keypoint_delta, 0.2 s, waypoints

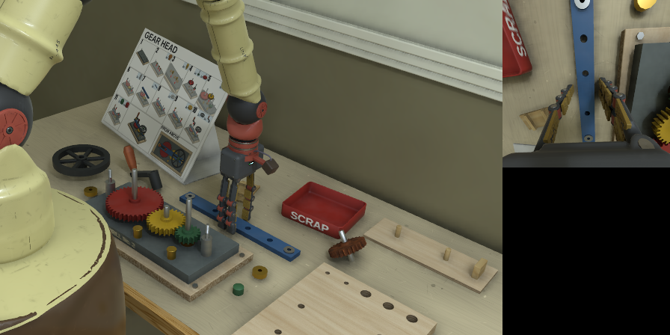R 32 797 1201, 0 100 0, -64 0 -77, 55. Base. Camera 823, 4 48 87, 100 -8 0

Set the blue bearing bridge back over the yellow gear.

R500500501482500476520500522 B500500500
